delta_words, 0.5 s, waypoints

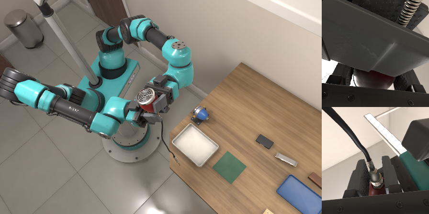R -141 800 408, 88 -35 -32, 35 2 94, 24. L -162 735 412, -54 -33 -78, 84 -22 -49, 60. Camera 1396, -14 87 47, 99 16 0

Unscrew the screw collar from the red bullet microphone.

R away 1 tipnear 5 ccw 25 tipleft 2 L up 1 tipaway 0 close 10
